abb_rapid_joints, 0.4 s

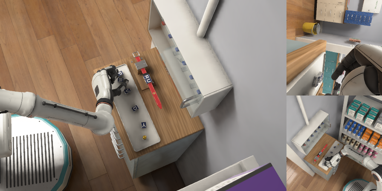R joints 11 30 102 -80 -87 8, 690 134 59, 70 50 -51, -56 82 4, 23, tips 21 36 177, 22 98 178, 9 61 105, -14 58 92, -31 56 83. Torso joints 577. Base. Camera 652 -423 1361, 9 33 -94, 99 -16 4
MoveAbsJ [10.5,30.2,101.7,-80.0,-86.7,7.9], vmax, fine, tool0;
g_MoveTo 22.6;
Set_thumb [21.0,35.8,176.6];
Set_index [21.6,98.0,178.5];
Set_middle [9.2,61.3,104.8];
Set_ring [-14.0,58.4,92.4];
Set_little [-30.7,55.6,83.4];
Set_torso [577.4];
Set_base [0.0,0.0,0.0];

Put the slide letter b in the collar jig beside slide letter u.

MoveAbsJ [6.7,21.3,115.7,-70.5,-66.9,-2.2], vmax, fine, tool0;
g_MoveTo 22.9;
Set_thumb [20.8,35.6,176.6];
Set_index [21.4,97.4,178.4];
Set_middle [8.7,61.6,105.8];
Set_ring [-14.0,57.3,93.4];
Set_little [-30.4,55.7,83.7];
Set_base [0.1,-0.2,0.0];
